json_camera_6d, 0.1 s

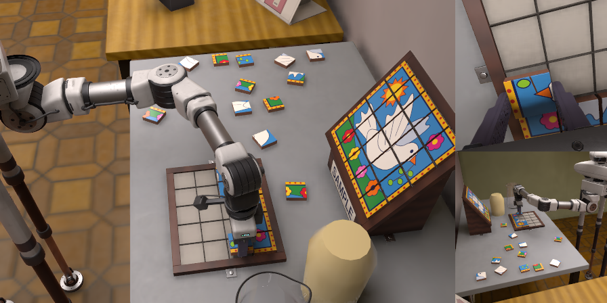R 29 202 1070, 1 69 73, -14 -72 68, 50. Base. Camera 960, -1 -68 -73
{"arm": {"position": [0.029, 0.202, 1.070], "rotation": [-0.990, 0.106, -0.093, -0.141, -0.718, 0.681], "gripper": 0.050}, "base": [0.000, 0.000, 0.000]}

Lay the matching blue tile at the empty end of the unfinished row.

{"arm": {"position": [0.028, 0.208, 1.076], "rotation": [-0.990, 0.105, -0.096, -0.142, -0.718, 0.681], "gripper": 0.046}, "base": [0.000, 0.000, 0.000]}
